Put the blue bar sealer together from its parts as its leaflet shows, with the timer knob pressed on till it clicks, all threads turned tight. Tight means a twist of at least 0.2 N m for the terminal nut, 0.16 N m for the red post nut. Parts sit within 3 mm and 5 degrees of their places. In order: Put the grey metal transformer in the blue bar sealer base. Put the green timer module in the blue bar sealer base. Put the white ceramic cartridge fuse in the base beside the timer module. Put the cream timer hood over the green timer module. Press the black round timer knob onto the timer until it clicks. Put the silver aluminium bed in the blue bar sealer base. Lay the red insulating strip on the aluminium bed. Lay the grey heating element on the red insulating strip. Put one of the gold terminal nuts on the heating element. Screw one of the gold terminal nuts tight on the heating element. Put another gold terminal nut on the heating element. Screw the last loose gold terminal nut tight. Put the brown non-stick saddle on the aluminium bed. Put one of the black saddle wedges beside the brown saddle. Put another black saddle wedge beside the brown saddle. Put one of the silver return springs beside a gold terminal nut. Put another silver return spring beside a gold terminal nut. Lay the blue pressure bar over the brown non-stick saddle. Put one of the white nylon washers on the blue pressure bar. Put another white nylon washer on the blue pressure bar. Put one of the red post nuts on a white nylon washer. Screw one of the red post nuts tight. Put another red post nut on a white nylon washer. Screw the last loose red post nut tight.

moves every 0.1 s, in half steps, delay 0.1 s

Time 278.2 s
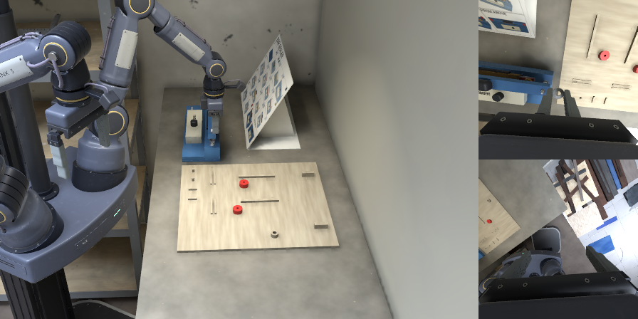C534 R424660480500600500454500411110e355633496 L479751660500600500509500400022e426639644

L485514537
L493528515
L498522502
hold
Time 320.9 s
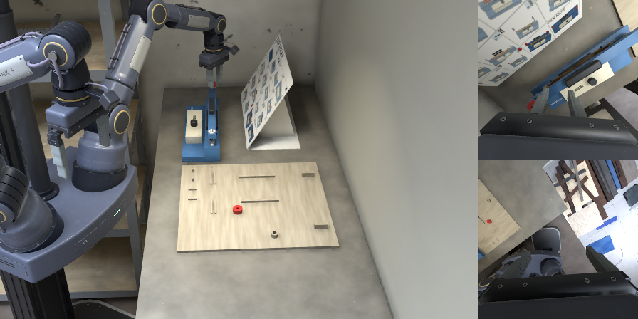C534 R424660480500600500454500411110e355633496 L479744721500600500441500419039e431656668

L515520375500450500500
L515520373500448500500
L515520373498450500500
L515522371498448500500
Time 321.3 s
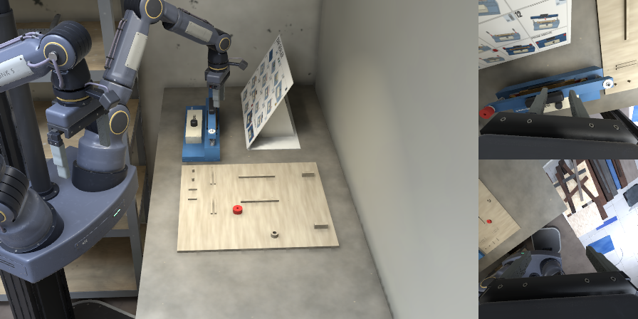C534 R424660480500600500454500411110e355633496 L483749694500600501474501403042e431646656

L515520373498448500500
L515520375498448500500
L515520375500448500500
L515522375500450500500
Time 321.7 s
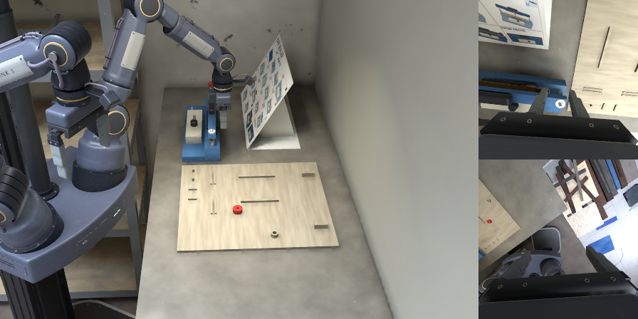C534 R424660480500600500454500411110e355633496 L487754667500600500512500401042e432643649

L517522374498450500500
L517522370498448500500
L515520377500448500500
L515520373500448498500
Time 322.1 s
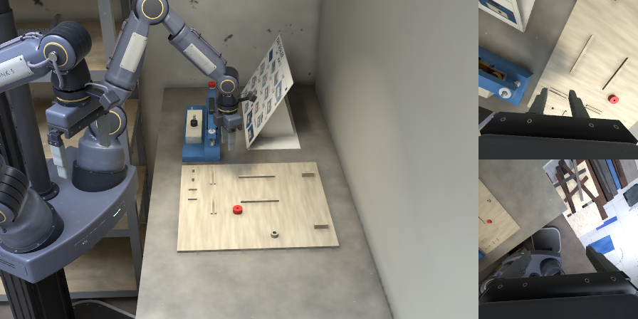C534 R424660480500600500454500411110e355633496 L491759640499600500546501411042e437643644

L515520373498448498500e548516468
L515520375498450500500
L517522376498452500500
L517522378500458500500
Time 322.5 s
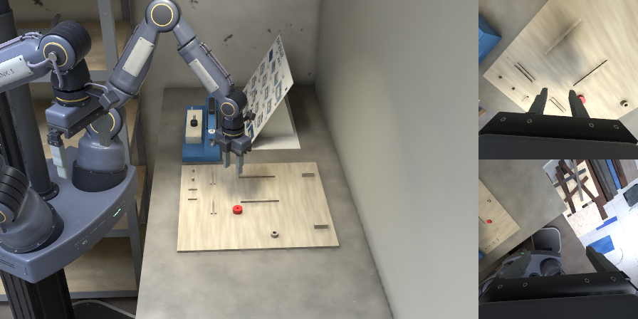C534 R424660480500600500454500411110e355633496 L495763613500600500575501434042e447645637

L512522391500468500500
L507526425500482498500
L503530460
L501522486
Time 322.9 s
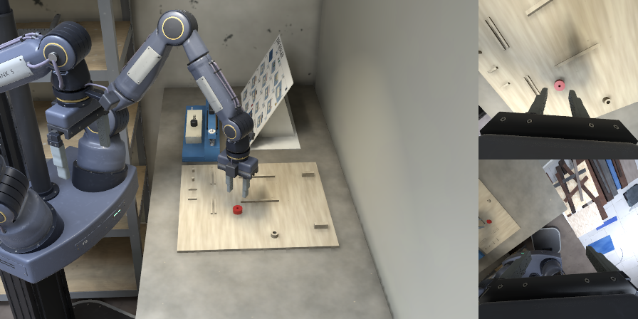C534 R424660480500600500454500411110e355633496 L498769593500600501587501450042e457650624

L500508498498500500500
hold
hold
hold
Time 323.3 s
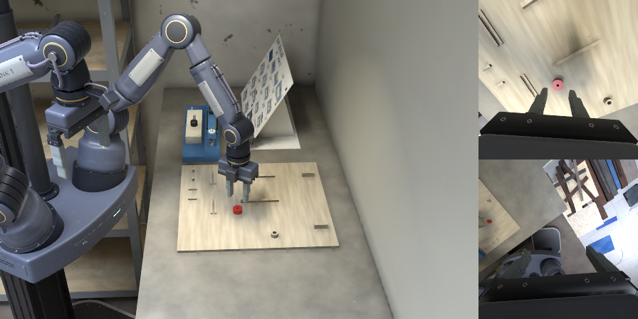C534 R424660480500600500454500411110e355633496 L499771592500600500587500450042e459652623

hold
L498498502
L498498504
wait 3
L498520498
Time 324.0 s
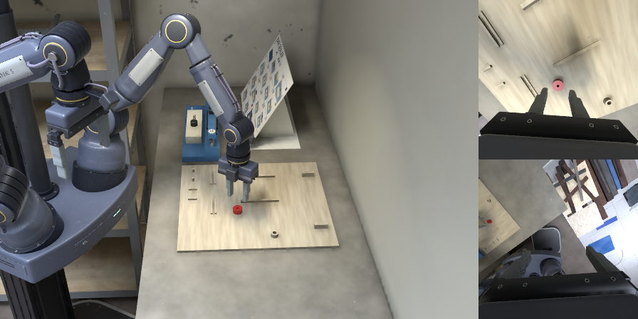C534 R424660480500600500454500411110e355633496 L499771593500600500587500450042e459651623

L498540498
L498546500
L498540500
L498532500
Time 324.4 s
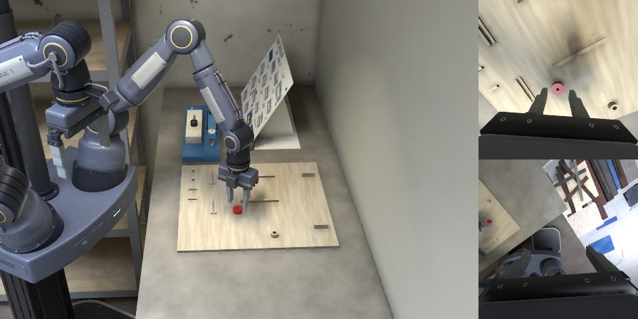C534 R424660480500600500454500411110e355633496 L499778592500600500587500450042e463655621

L498526500e518520495
L500516500e510512499
Le504506500
hold
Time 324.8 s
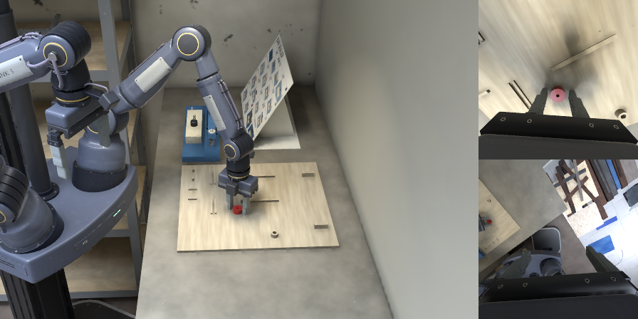C534 R424660480500600500454500411110e355633496 L499784592500600500587500450042e467659620

L498498500500500500479
hold
hold
hold
hold
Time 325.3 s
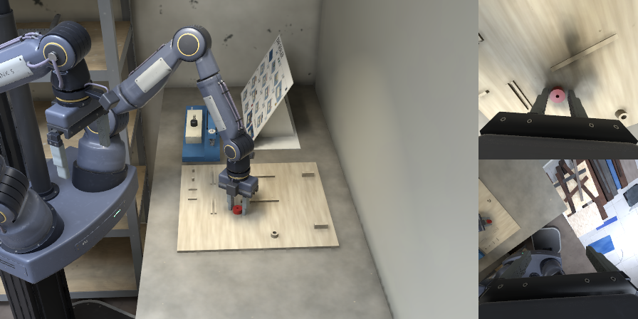C534 R424660480500600500454500411110e355634496 L499784592500600500587500450031e467659620

hold
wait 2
L496474504500500498490
L495450510500496498500
L487438537500476500500
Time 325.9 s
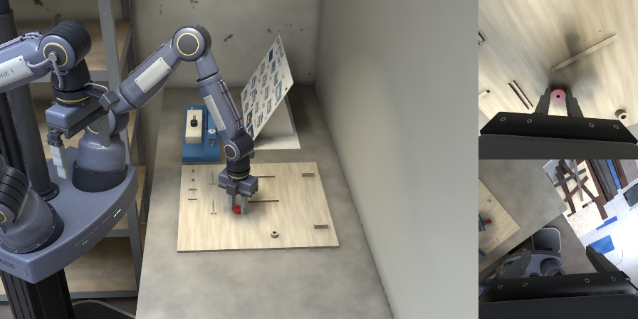C534 R424660480500600500454500411110e355634496 L499782593500600500587500450028e466658620

L481438564500454502500
L476450580500434500500
L474464586500420500500
L474472586500416502500e456474531
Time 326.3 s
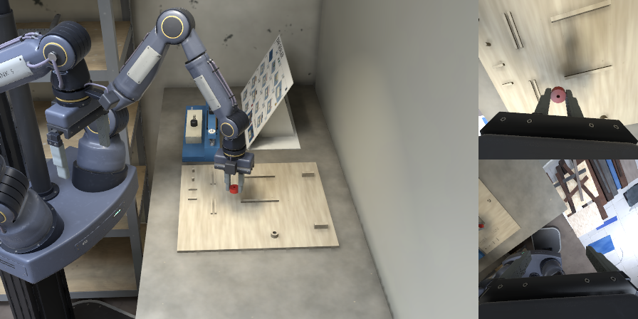C534 R424660480500600500454500411110e355633496 L495770604501600500598499478028e454648627

L476472584500416502500e456476529
L474470586500414500500e454476525
L474472582500416500500e455478519
L476472582502416500500e459482517
